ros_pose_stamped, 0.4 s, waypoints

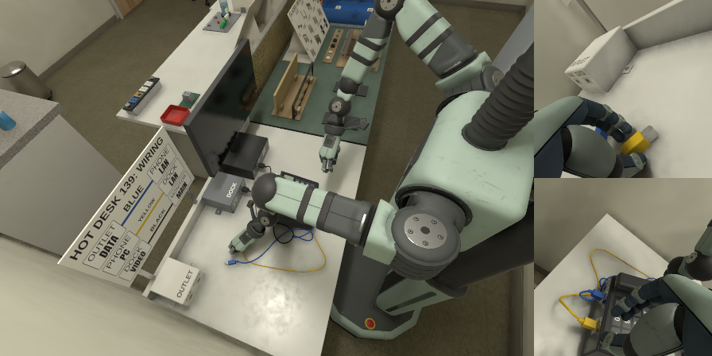R 335 -71 186, -17 -1 -99, -3 100 0, 22, tips 13 26 105, 17 57 106, 4 64 105, -8 28 56. L 501 304 15, 23 7 -97, -26 -96 -13, 25, tips 13 -27 105, 18 -64 105, 4 -65 105, -8 -28 56. Base. Camera 168 452 942, 37 -40 -84, -82 -56 -10
right_pose: {position: {x: 0.3346, y: -0.0706, z: 0.1859}, orientation: {x: 0.014, y: -0.996, z: 0.003, w: 0.083}}
right_gripper: {position: 0.0223}
right_thumb: {thumb_x: 0.0127, thumb_y: 0.0258, thumb_z: 0.1049}
right_index: {index_x: 0.0169, index_y: 0.0573, index_z: 0.1063}
right_middle: {middle_x: 0.0037, middle_y: 0.0639, middle_z: 0.1052}
right_ring: {ring_x: -0.0080, ring_y: 0.0276, ring_z: 0.0563}
left_pose: {position: {x: 0.5013, y: 0.3042, z: 0.0146}, orientation: {x: -0.983, y: 0.138, z: -0.112, w: 0.050}}
left_gripper: {position: 0.0252}
left_thumb: {thumb_x: 0.0130, thumb_y: -0.0267, thumb_z: 0.1048}
left_index: {index_x: 0.0177, index_y: -0.0644, index_z: 0.1052}
left_middle: {middle_x: 0.0036, middle_y: -0.0646, middle_z: 0.1053}
left_ring: {ring_x: -0.0079, ring_y: -0.0277, ring_z: 0.0562}
base: {forward: 0.0000, left: 0.0000, turn_left: 0.000}

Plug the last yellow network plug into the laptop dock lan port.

right_pose: {position: {x: 0.3348, y: -0.0705, z: 0.1858}, orientation: {x: 0.014, y: -0.996, z: 0.003, w: 0.083}}
right_gripper: {position: 0.0225}
right_thumb: {thumb_x: 0.0127, thumb_y: 0.0259, thumb_z: 0.1049}
right_index: {index_x: 0.0162, index_y: 0.0573, index_z: 0.1063}
right_middle: {middle_x: 0.0037, middle_y: 0.0644, middle_z: 0.1059}
right_ring: {ring_x: -0.0077, ring_y: 0.0273, ring_z: 0.0559}
left_pose: {position: {x: 0.5013, y: 0.3045, z: 0.0145}, orientation: {x: -0.983, y: 0.138, z: -0.112, w: 0.050}}
left_gripper: {position: 0.0000}
left_thumb: {thumb_x: 0.0146, thumb_y: -0.0407, thumb_z: 0.1013}
left_index: {index_x: 0.0187, index_y: -0.0539, index_z: 0.1053}
left_middle: {middle_x: 0.0026, middle_y: -0.0554, middle_z: 0.1063}
left_ring: {ring_x: -0.0081, ring_y: -0.0274, ring_z: 0.0559}
